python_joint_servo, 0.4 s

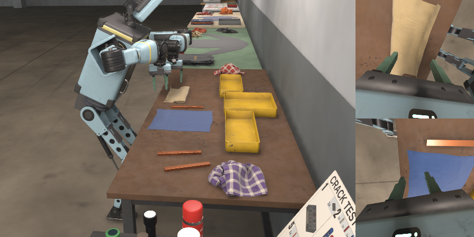R joints 142 76 -107 141 -80 91 -42, 320 -307 142, 1 0 -100, 96 28 0, 50. L joints 116 14 -89 117 90 -90 13, 346 -1 96, 1 0 -100, -100 1 -1, 85. Torso joints 417. Base. Camera 640 -2140 701, -12 92 -37, 99 12 -1
right.servo_j([2.479, 1.325, -1.871, 2.453, -1.390, 1.585, -0.740])
right.gripper.move(0.050)
left.servo_j([2.019, 0.249, -1.561, 2.049, 1.572, -1.578, 0.221])
left.gripper.move(0.085)
torso.move(0.417)
base.move(0.000, 0.000, 0.000)

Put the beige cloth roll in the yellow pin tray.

right.servo_j([2.488, 1.338, -1.866, 2.474, -1.386, 1.590, -0.730])
left.servo_j([2.024, 0.246, -1.559, 2.068, 1.573, -1.580, 0.243])
base.move(0.056, 0.000, -0.002)
